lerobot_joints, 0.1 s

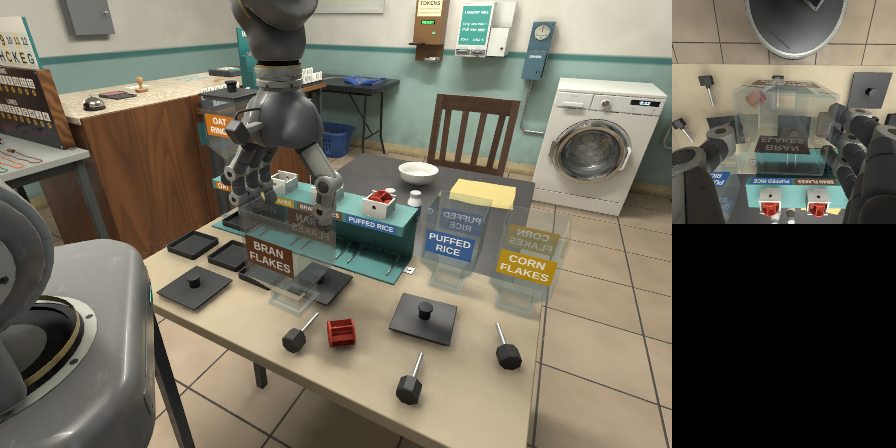R joints -27 2 6 130 -16 56 -106, 367 202 256, 0 -1 -100, -57 82 -1, 101, tips 0 -63 176, 30 61 178, 0 61 178, -30 62 178. Torso joints 756. Base. Camera 224 -300 512, 35 80 -48, 91 -40 0
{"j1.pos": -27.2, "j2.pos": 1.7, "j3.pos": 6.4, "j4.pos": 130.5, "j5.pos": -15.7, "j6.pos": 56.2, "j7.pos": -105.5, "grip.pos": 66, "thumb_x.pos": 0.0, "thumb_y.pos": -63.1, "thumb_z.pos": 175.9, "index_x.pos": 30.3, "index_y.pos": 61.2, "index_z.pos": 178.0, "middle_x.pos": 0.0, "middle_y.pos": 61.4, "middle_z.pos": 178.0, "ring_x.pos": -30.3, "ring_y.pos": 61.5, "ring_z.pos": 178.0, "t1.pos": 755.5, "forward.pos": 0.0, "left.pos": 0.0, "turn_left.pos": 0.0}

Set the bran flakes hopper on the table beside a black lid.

{"j1.pos": -31.2, "j2.pos": 1.2, "j3.pos": 10.3, "j4.pos": 130.8, "j5.pos": -15.2, "j6.pos": 56.4, "j7.pos": -98.3, "grip.pos": 56, "thumb_x.pos": 0.0, "thumb_y.pos": -50.2, "thumb_z.pos": 175.9, "index_x.pos": 30.3, "index_y.pos": 53.2, "index_z.pos": 178.1, "middle_x.pos": 0.0, "middle_y.pos": 55.4, "middle_z.pos": 178.1, "ring_x.pos": -30.3, "ring_y.pos": 55.6, "ring_z.pos": 178.1, "t1.pos": 755.6, "forward.pos": 0.0, "left.pos": 0.0, "turn_left.pos": 0.0}
